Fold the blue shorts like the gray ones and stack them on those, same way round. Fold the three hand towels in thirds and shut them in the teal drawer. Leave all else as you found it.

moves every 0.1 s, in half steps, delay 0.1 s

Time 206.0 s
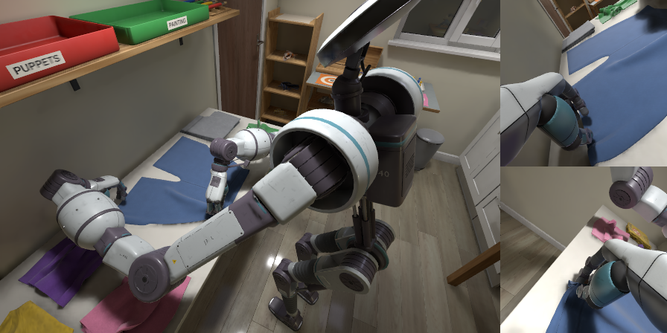C543 R478703396500600500466500406000t524553651i533571654m506569653e564677492 L371701399501600503472503404030t521467653i530417654m506417654e450661312

L504512491t500503500i500498500m500498500
L504514493t500505500i500495500m500495500
L504512493t500502500i500498500m500498500
L503512495t500505500i500495500m500495500
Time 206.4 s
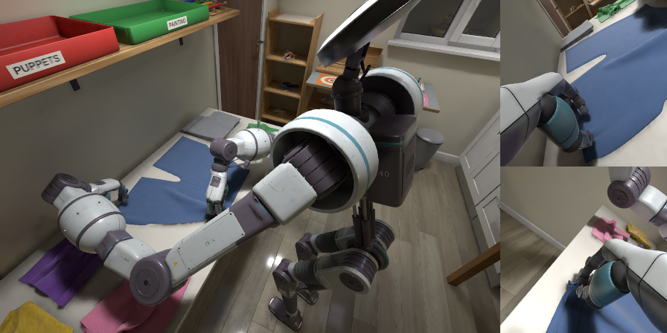C543 R478703396500600500466500406000t524553651i533571654m506569653e564677492 L372703398501600503472503404037t521471653i530413655m506413654e450662310

L503512497t500507500i500493500m500493500
L502514500t500510500i500490500m500490500
L500512500t500511500i500489500m500489500
L500510500t500510500i500491500m500491500
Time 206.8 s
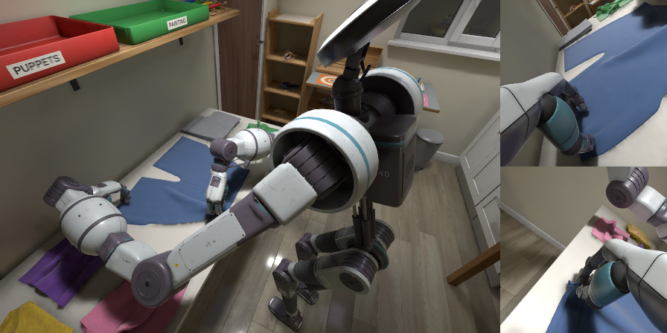C543 R478703396500600500466500406000t524553651i533571654m506569653e564677492 L372706397501600503472503404054t521479653i530404655m506404654e451663310

L500508500
hold
hold
hold
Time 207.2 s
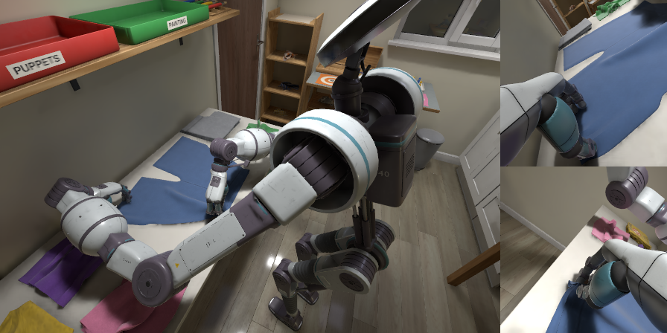C543 R478703396500600501466500406000t524553651i533571654m506569653e564677492 L372707397501600503472503404069t521487653i530397655m506397654e452663310

hold
L500504500
L500508500
L500510500
L500510500
L500508500
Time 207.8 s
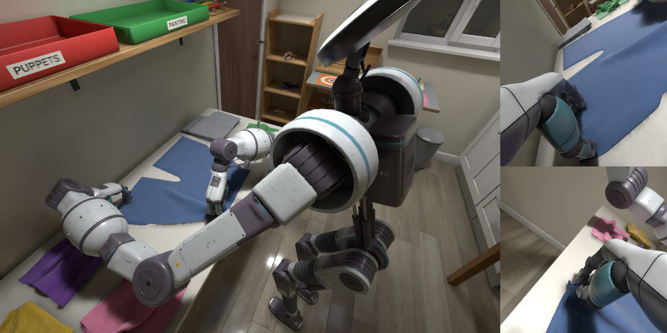C543 R478703396500600501466500406000t524553651i533571654m506569653e564677492 L372708397501600503472503404069t521487653i530397655m506397654e452663310

hold
L500508500t501500501
L500510500
hold
hold
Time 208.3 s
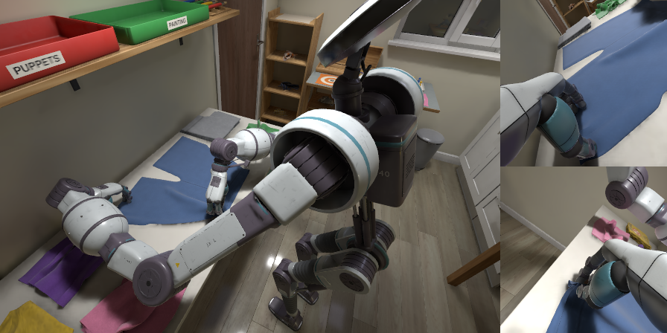C543 R478703396500600500466500406000t524553651i533571654m506569653e564677492 L372708397500600502472502404069t521487653i530397655m506397654e452663310

hold
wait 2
L500508500501500498500
L500508500500500498500t502500500
hold
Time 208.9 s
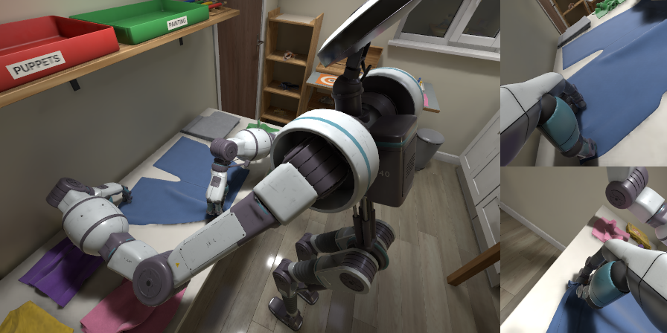C543 R478703396500600500466500406000t524553651i533571654m506569653e564678492 L372708397500600502472502404069t521487653i530397655m506397654e451663311

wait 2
L500508500t501500500
Lt501489500i500507500m500504500
L500508502t502477498i499515499m500508499
Lt502468495i499520497m500511498
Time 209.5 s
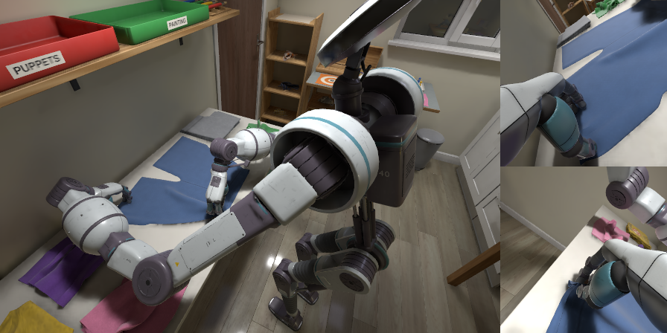C543 R478703396500600501466500406000t524553651i533571654m506569653e564677492 L372708397501600501472501404068t521487653i530398655m506398654e451663311

Lt503468493i500520496m500513498
L500508502t501482496i500513498m500511499
L500506500500500500500t500498500i500505500
Lt499507503i500500501m500504501
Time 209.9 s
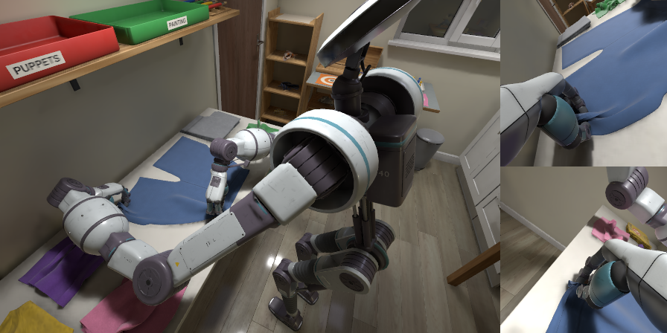C543 R478703396500600500466500406000t524553651i533571654m506569653e564677492 L373709398501600502472502404016t523453648i530421652m506413652e452663311

L500506498t499508503i500498501m500503501
L500508498t499507502
Lt499506502i500498501m500502501
Lt500506502i500498501
Lt500507502i500497501m500501501
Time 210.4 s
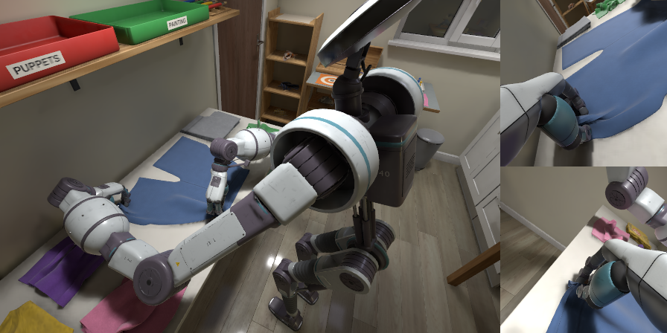C543 R478703396500600500466500406000t524553651i533571654m506569653e564677492 L373709398501600502472502404023t522460651i530419653m506415654e452664311

L498510499t500511502i500493501m500496501
Lt500516502i500488501m500491501
Lt500517502i500488501m500490501
L500510498t500517501i500489500m499491500
Lt500515501i500492500m499494500
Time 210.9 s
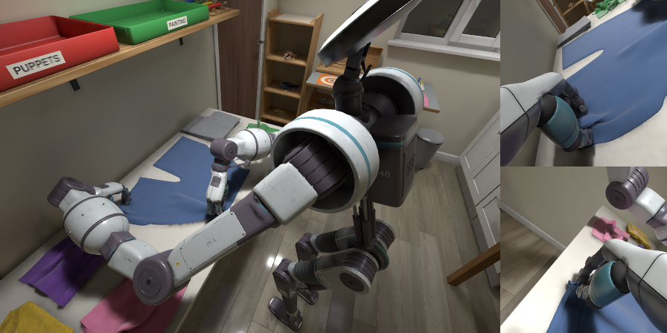C543 R478703396500600500466500406000t524553651i533571654m506569653e564677492 L373708398501600501472502404043t521471653i530408654m506407654e451663311

L500510498t500513500
Lt501511501
Lt501500500i500503500m500503500
L500508500t501496500i500504500m500504500
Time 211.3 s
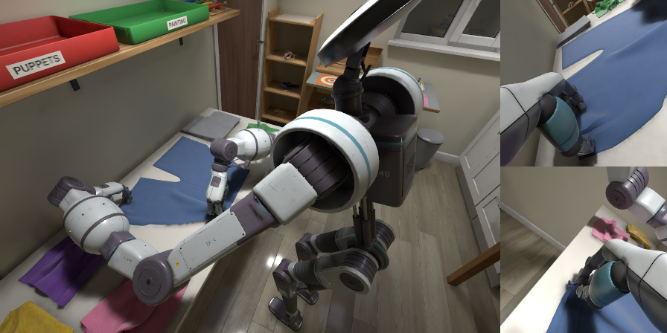C543 R478703396500600500466500406000t524553651i533571654m506569653e564678492 L373708398500600501472501404059t521482653i529403654m505403654e451663311

Lt501495500i500504500
Lt501488499i500505500
Lt502474496i500514498m500506499
L500510500t504462490i500522495m501511497
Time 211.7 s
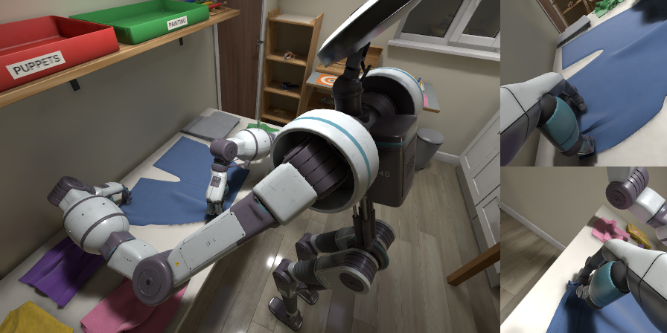C543 R478703396500600501466500406000t524553651i533571654m506569653e564677492 L373708398500600501472501404052t521479653i529407654m506407654e451663311

Lt503467490i500521494m501513497
L500506500t502483495i500513497m500510498
L500504500t500499501i500504500m500506500
L500506500t499506504i500501502m500502502
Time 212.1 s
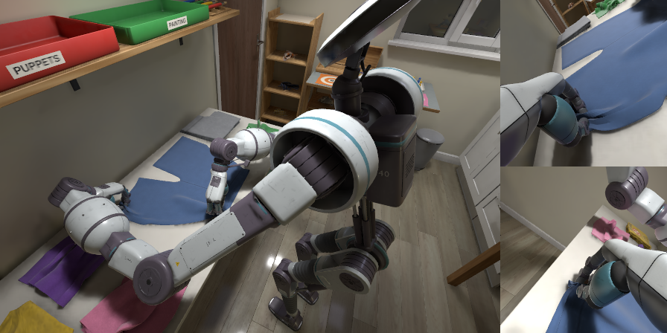C543 R478703396500600500466500406000t524553651i533571654m506569653e564677492 L373709399501600501472502404004t524446646i529425651m506419651e452664311

L498508499t499509505i500499502m500501502
Lt499509504i500498502
Lt499507503m500502501
Lt499507502
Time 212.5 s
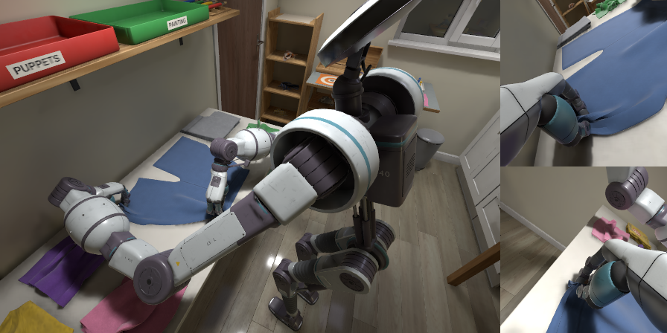C543 R478702396500600500466500406000t524553651i533571654m506569653e564677492 L373709399501600502472502404009t523452650i529425653m506420653e452664311

Lt499507502i500497501m500500501
L500510498t499511502i500494501m499497501
Lt499515503i500490501m499493501
Lt499516503i500490501m500492501
L498510499t500516502i501491501m500493501
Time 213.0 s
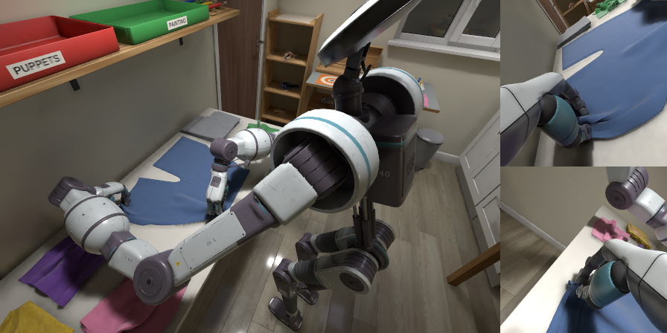C543 R478703396500600500466500406000t524553651i533571654m506569653e564677492 L373709399501600502472502404024t522461652i529417654m506415654e452664311

Lt500515502i501493501m500495501
Lt500514501
L500510498t500513501
L500510498t500502501i500503500m500503500
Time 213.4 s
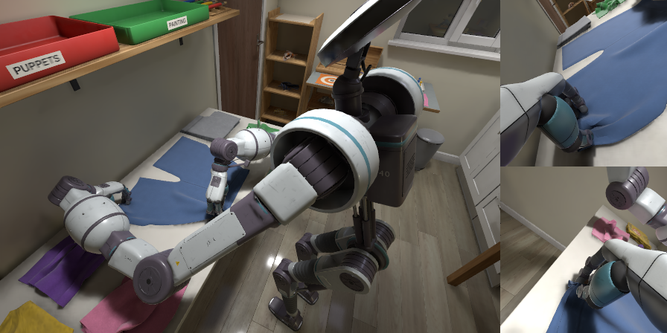C543 R478703396500600500466500406000t524553651i533571654m506569653e564677492 L373708399501600501472501404038t521470652i530412655m506411655e451663312

Lt501489499i500507499m500504499
Lt502474495i499516496m500508498
L500508500t504463488i499522493m500511496
Lt503469489i500519494m500511497
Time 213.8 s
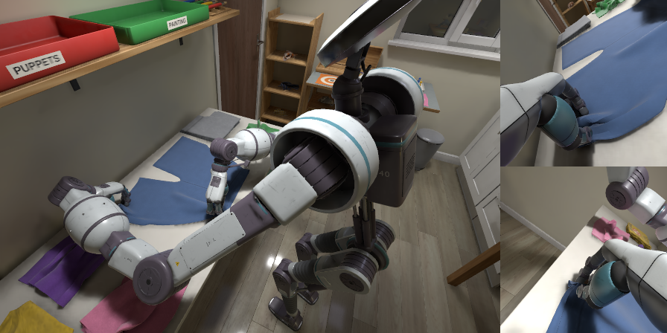C543 R478703396500600501466500406000t524553651i533571654m506569653e564678492 L373709399501600501472501404007t523450648i529427651m506419652e451664311

L499506502t502483493i500512496m500509498
Lt501490497i500509498m500505500
L500506500t500495499i500507499m500503500
L500508498t499500501i500504500m500501501
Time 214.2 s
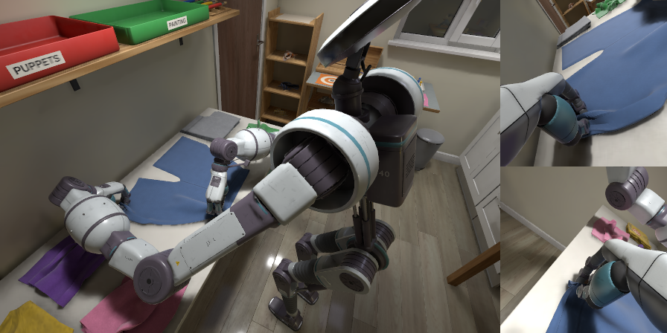C543 R478702396500600501466500406000t524553651i533571654m506569653e564677492 L373709399501600502472502404002t523448648i530427652m506423652e452664312

Lt499502502i500502500
Lt499504502i500500501m500500501
L500510498t499505502i500499501
hold
L500510500t499507502i500496501m500499501
Lt499511502i500494501m500498501
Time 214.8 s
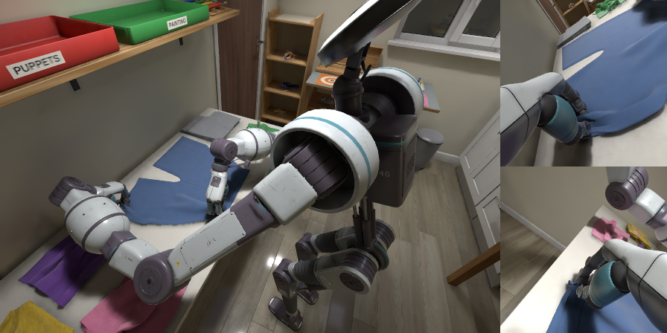C543 R478703396500600500466500406000t524553651i533571654m506569653e564677492 L373709399501600502472502404005t522451651i530428653m506424653e452664312

Lt499511502i500494501m500497501
L498510499t499512502i500494501m500497501
L498510499t499511503i500495501m500497501
Lt500504502i500500501m500502501
